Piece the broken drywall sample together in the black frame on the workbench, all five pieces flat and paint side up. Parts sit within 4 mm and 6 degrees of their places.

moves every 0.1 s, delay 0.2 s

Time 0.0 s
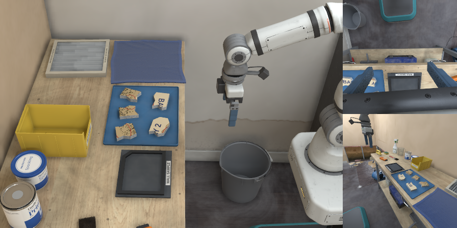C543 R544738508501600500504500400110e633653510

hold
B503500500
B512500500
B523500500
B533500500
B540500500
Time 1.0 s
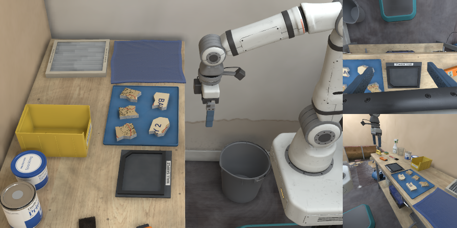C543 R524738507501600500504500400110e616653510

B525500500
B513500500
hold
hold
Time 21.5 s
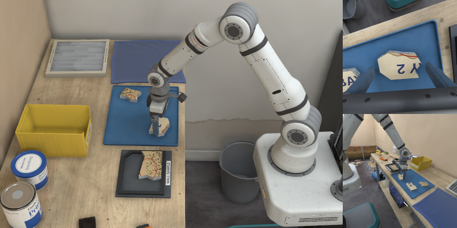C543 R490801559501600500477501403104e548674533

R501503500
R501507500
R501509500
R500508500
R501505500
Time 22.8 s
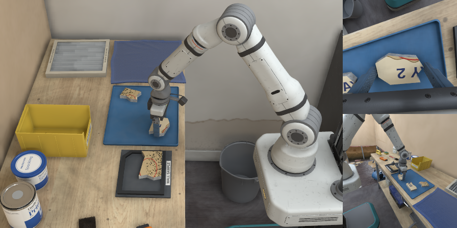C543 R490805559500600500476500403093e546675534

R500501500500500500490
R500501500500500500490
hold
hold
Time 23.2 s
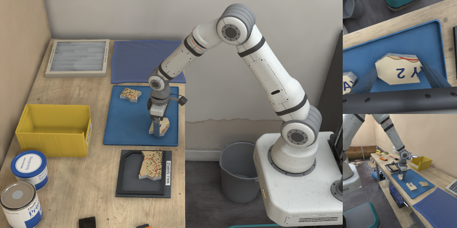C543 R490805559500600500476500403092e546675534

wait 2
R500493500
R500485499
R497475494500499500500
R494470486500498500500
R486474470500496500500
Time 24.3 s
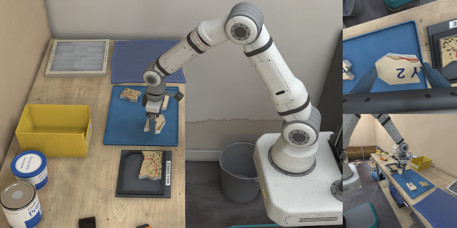C543 R484792548500600500481500402092e550670526

R473501441499492500500
R477504451499494500500
R483507463499496500500
R490510480
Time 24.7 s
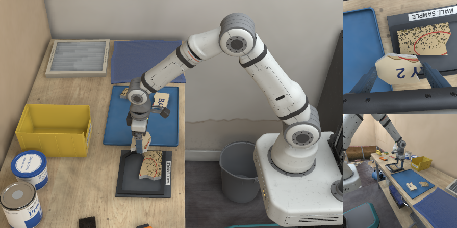C543 R471792521501600500493500400092e542674513

R496512493500499501500
R499510500
R501507500
R501504500
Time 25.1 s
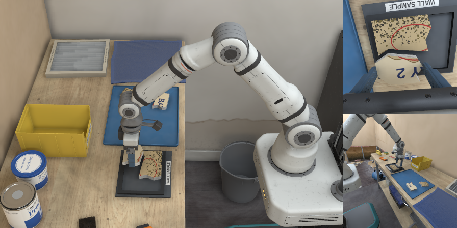C543 R467796514500600500496500400092e539677511

hold
hold
hold
R501501500
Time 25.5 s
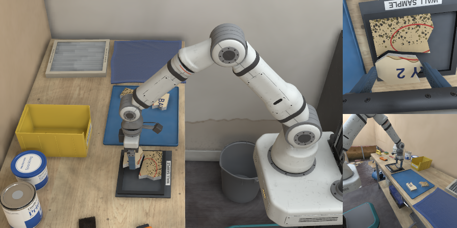C543 R467798513500600500496500400092e538677511

R501503500500499499500
R501505500
R500507500
R501506500
R502505499
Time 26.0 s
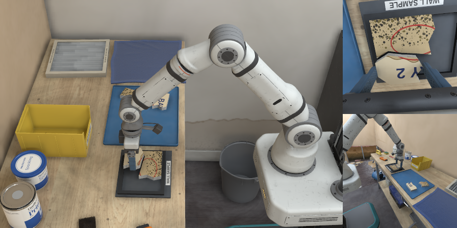C543 R468800513501600500497500400092e537679511

R502504499
R501505500
R500506501
R500505501
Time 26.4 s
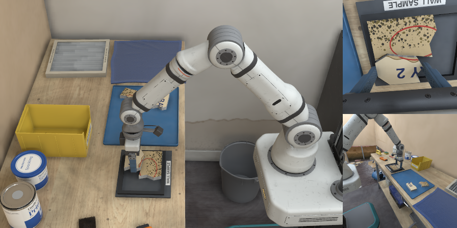C543 R468802513501600500497500400092e536679511

R500503501
hold
R500500501
hold
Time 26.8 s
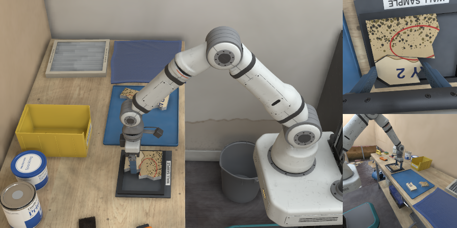C543 R468804514501600500497500400092e535680511

hold
R500499500500500500510
R500499500500500500507
hold
R500500500
hold
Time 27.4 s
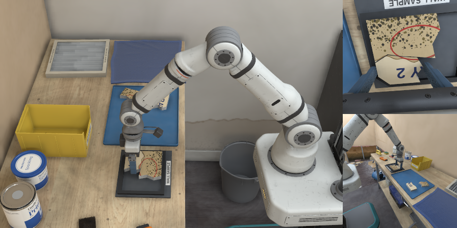C543 R468804514501600500497500400099e535680511

hold
R500493500
R501485501
R501476503500499501500
R503472508500497500488
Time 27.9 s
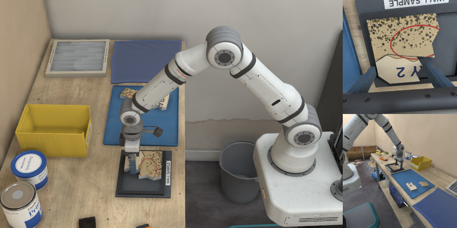C543 R468801514501600500497500400099e537679511

R506476522500490500500
R509484538500482500478
R513493554500474500500
R514497563500470500500
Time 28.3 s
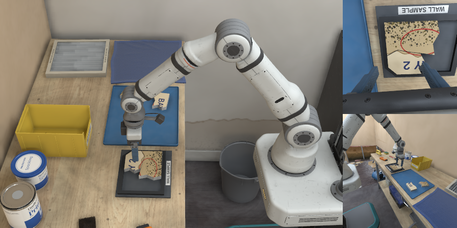C543 R470792522501600500510500401079e543674515

R516500567500468500500
R516500567501468500500
R517500568501467500500
R516500568501467500500
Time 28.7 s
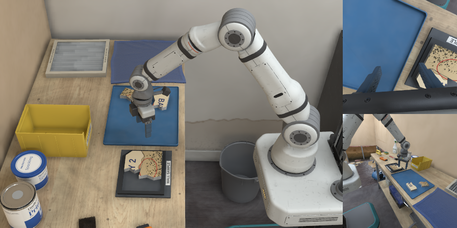C543 R477791549501600499552499414075e546673527

R516500568501468500500
R515500567501468500500
R516500566501468500500
R515501563501469500500
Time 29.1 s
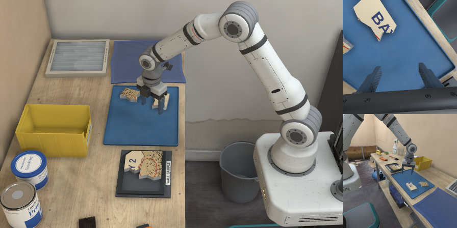C543 R483791573501600499581499441075e548674537

R512505553501475500500
R509512539501481500500
R505518522501489500500
R502520508
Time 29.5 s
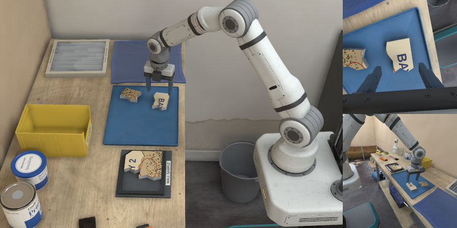C543 R489792596501600499597499477075e550679549

R500517501
R500512499
R500506499
R500502500
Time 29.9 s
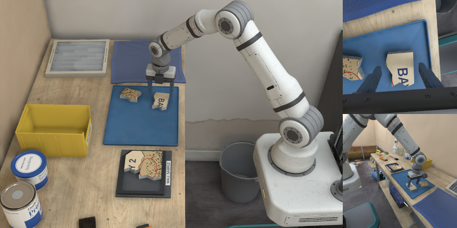C543 R490800600501600500599499483075e548683554

hold
R500500500
hold
R500503500
R500507500
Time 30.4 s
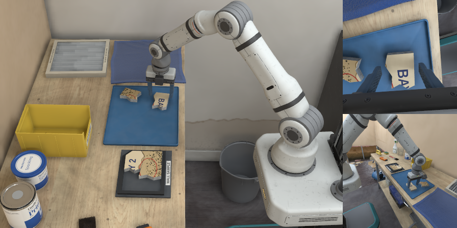C543 R490801600501600500599499483075e547684554

R500510500
R500509500500499500460
R500506500500499500460
R500503500500500500460
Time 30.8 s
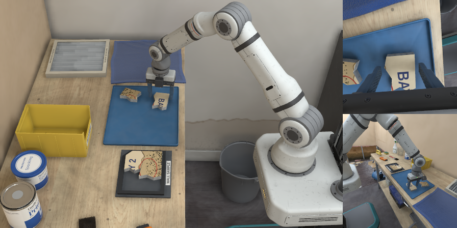C543 R490804600501600500599499483075e546685555

R500501500500500500460
R500500500500500500490
R500500500500500500490
R500500500500500500490
hold
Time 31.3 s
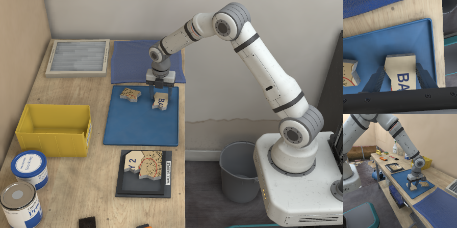C543 R490805600501600500599499484062e546686555

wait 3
R500493500
R500485499500501500500
R499475494500505500500
R498470485499511500500
R494474469499523500500
R491483455499534500500
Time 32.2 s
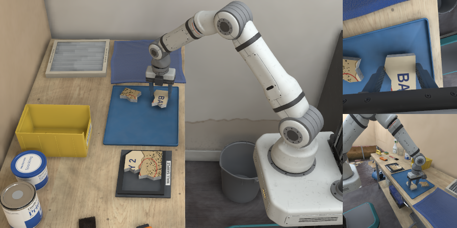C543 R490800599501600500598499481062e548683553

R489492444500543500500
R488497439500547500500
R488500436499549500500
R487500436499550500500
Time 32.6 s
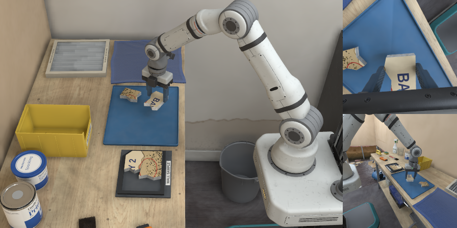C543 R486792583500600500581500441062e549676543

R487500437499550500500
R488500437499550501500
R488500437499550501500
R488500437499550500500
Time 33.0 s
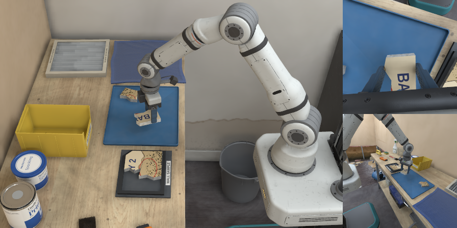C543 R481792557501600500525500403062e548673531

R487499437499550500500
R487499436499550500500
R488500436499549500500
R488500437499549500500
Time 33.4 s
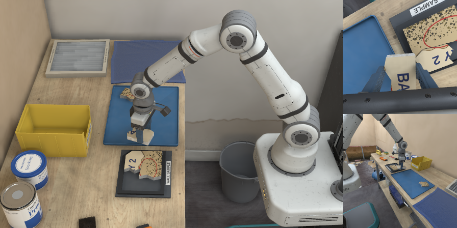C543 R474792528500600501448501414062e545673516

R488500439499549500500
R488500441499547500500
R490503451499539500500
R493507463499529500500
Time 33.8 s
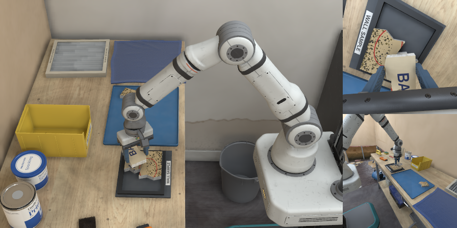C543 R470792505501600501409501459062e542674507

R496510480499517500500
R499512493
R500510500
R500507501500500500500
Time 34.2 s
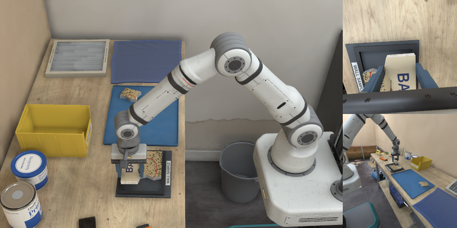C543 R466795489501600500400501501062e539678500

hold
R500501500
hold
hold
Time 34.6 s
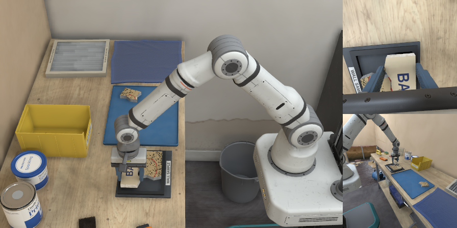C543 R466798489501600500400501502062e537679499

R500502500
R501504501
R501506501
R501507501
R501506501
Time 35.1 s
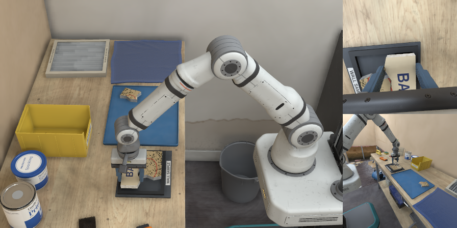C543 R466800490501600500400501502062e536680499

R502504503
R502504502
R501506501
R500506500
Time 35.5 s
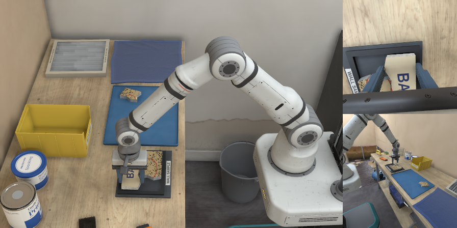C543 R467802490501600500400501502062e536680500

R499505500
hold
R500501499
R500500499
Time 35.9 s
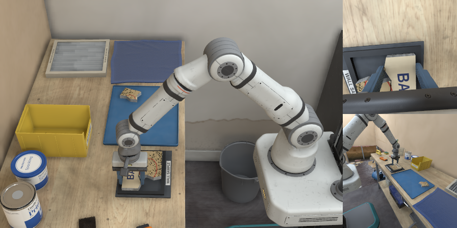C543 R467804490501600500400501502062e534682499

hold
hold
R500500500500499500510
R500500500500499500508
hold
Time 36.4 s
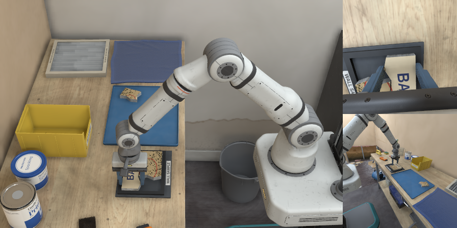C543 R467804490501600500400501502062e534682499

hold
R500500500
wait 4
R500492500
R500484501
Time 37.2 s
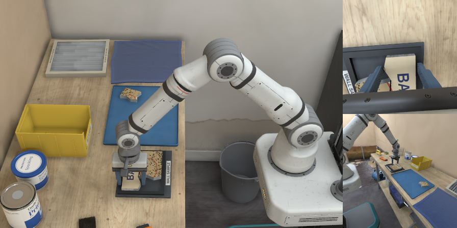C543 R466804490501600500400501501070e534682499

R500474503500499500500
R500471508500495500510
R498475522500484501500
R497483538501473501519
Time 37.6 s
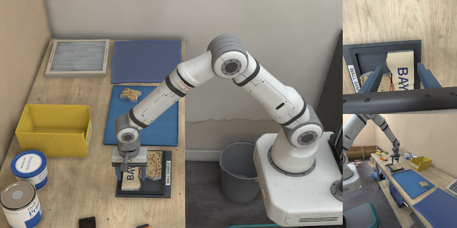C543 R466795491501600500400501499070e538678501

R495492553501463500500
R494497561501457500500
R493500565500454500500
R494500566500453500500
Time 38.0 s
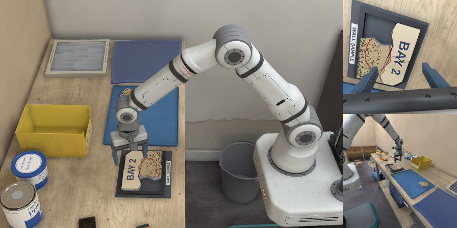C543 R465791507500600500408501460089e540676507

R494500566501452500500
R494500566501452501500
R494500566501452500500
R494500566501452500500
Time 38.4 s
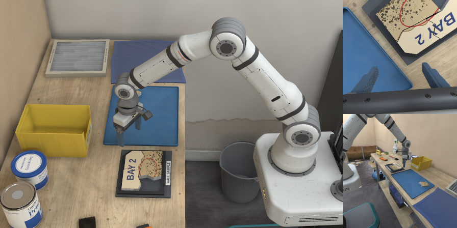C543 R463791538500600500460500408089e538678522

R493500566501452500500
R493499566500452500500
R494499566500452500500
R494500566501453500500
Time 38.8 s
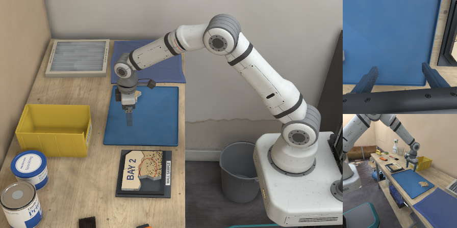C543 R461791562500600499518499402089e537683532

R494500565501454500500
R495501562501456500500
R496506551501463500500
R496512538501472500500
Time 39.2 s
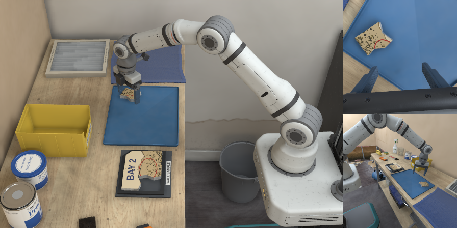C543 R459791589501600499575498433089e534692546

R497517520500484500500
R499520508500493500500
R500517501
R500513499
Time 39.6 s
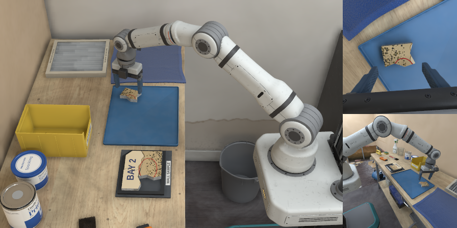C543 R458796602502600499593498462089e531703556

R500507500
hold
hold
hold
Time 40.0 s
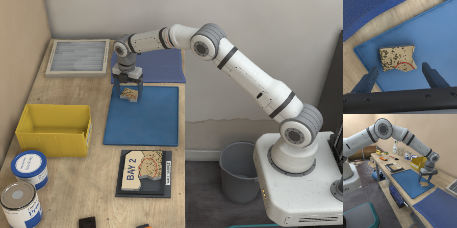C543 R458801602502600499593498463089e530705556

R500502499
R500505499
R500507499501500501500
R500507500
R500505500500500500500
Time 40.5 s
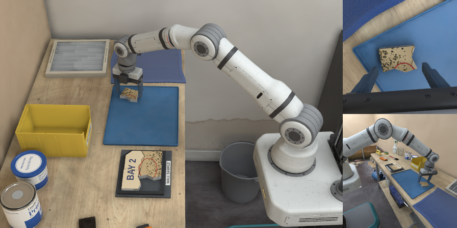C543 R458802602502600499593498463089e529706556

R500503500
hold
hold
R500499500500500500460
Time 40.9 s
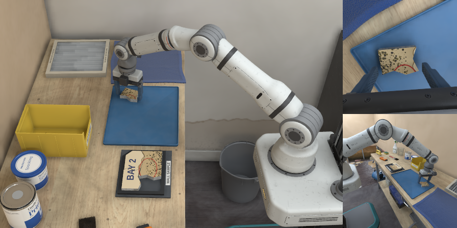C543 R458804602501600500593499463089e529706557

R500500500500500500460
R500500500500500500460
hold
R500500500500500500460
R501500500500500500490
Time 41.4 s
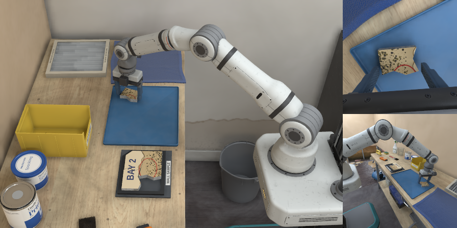C543 R458804602501600500593499463077e529706556

R501500500500500500490
R500500500500500500490
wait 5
R500493500
R501484499
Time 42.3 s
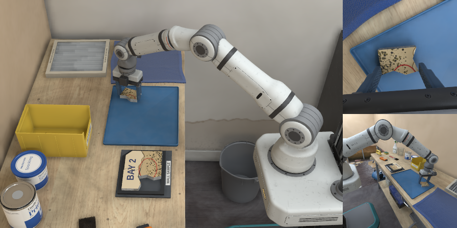C543 R458804602501600500593499463075e529706557

R502474494500504500500
R504470486500510500500
R507475470500522500500
R510483456500532500500
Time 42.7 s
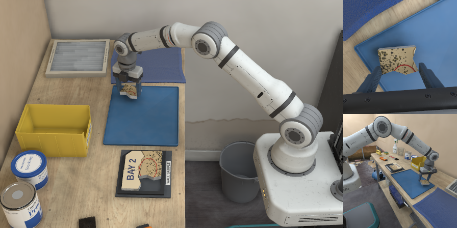C543 R459796600501600500590499457075e531701554

R513492445500540500500
R515497440499544500500
R515500438499546500500
R515500438499546500500
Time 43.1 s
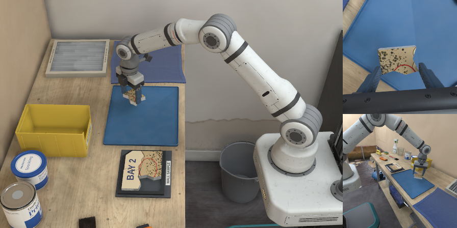C543 R463791579500600500557500418075e536687542

R515500438499546500500
R515499438499546500500
R515499438499546500500
R515500439500546500500
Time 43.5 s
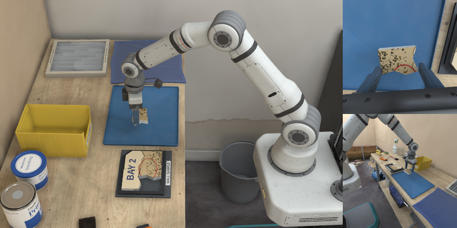C543 R468791556500600500503500400075e540680533

R515500439500546500500
R515500439499546500500
R515499438499546500500
R515500439499546500500
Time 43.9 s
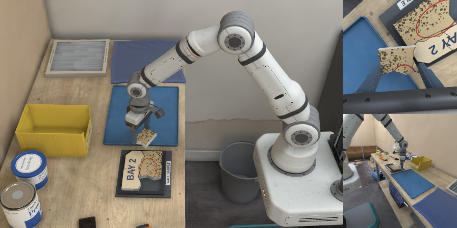C543 R474791528500600501436501424075e546672517

R515500440499545500500
R514500443499543500500
R512503452499536499500
R509507464499527499500
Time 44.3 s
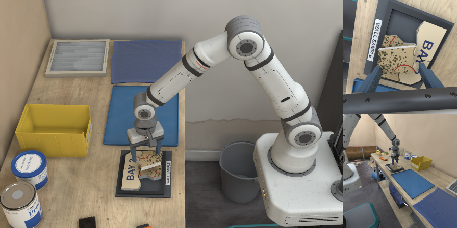C543 R479791506500600501405500469075e548670509

R505511481499516500500
R501512493
R500510499
R500507500
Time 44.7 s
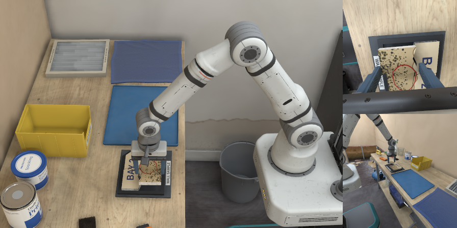C543 R482795493500600501400500502075e548670501

hold
R500501500
hold
hold
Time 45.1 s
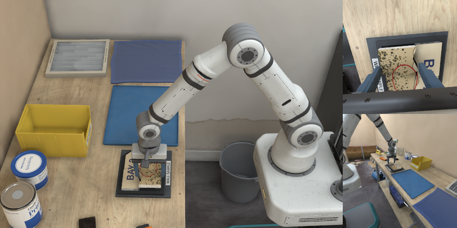C543 R482797493500600501400500502075e547671501

R500501500
R500503501
R500506501
R500507500500501499500
R499506500
R498504501500500500500
